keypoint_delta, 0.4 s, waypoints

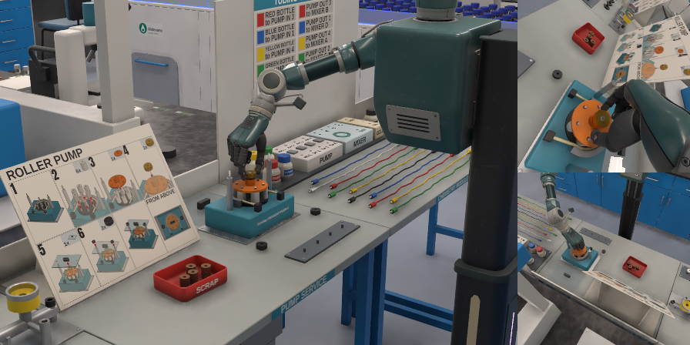R -22 635 1793, 1 100 0, -65 1 -76, 21, tips 15 21 124, 15 72 125, 6 43 74, -10 40 66, -21 39 60. Base. Camera 768, 0 33 94, 100 0 0

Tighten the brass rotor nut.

R499499499464500506533500497t500500500i500500500m500500500r500500500l500500500 B500500500
